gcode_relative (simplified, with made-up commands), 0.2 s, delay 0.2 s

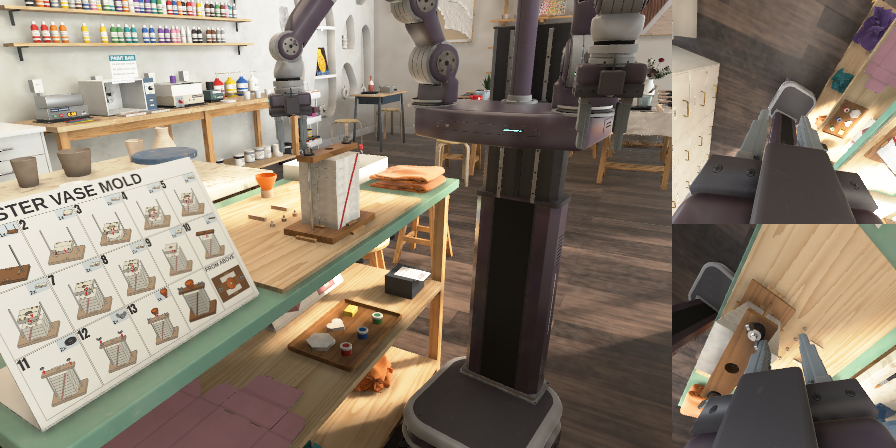R 436 -348 1100, 0 2 -100, 81 -58 -1, 42. L 340 289 1156, -1 -1 -100, 35 -94 0, 42. Base. Camera 1225 486 1307, -70 -63 -34, -66 75 -3

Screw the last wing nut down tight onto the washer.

T1 G91 G1 X-3.9 Y10.5 Z0.0 A0.0 B0.0 C0.0 S42.2
T2 G91 G1 X-0.5 Y-0.3 Z0.2
